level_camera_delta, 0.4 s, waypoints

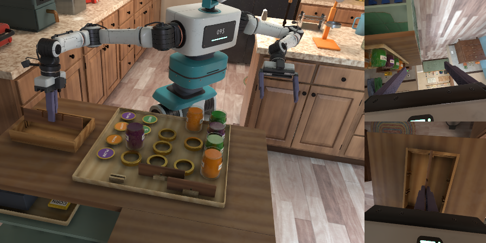R -433 664 995, -4 98 -17, 19 17 97, 4. L 443 587 1139, -8 47 -88, 100 0 -9, 128. Base. Camera 1636, 4 54 84, 100 -8 0

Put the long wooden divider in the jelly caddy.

R500502501507500499496 L500500500 B500500500
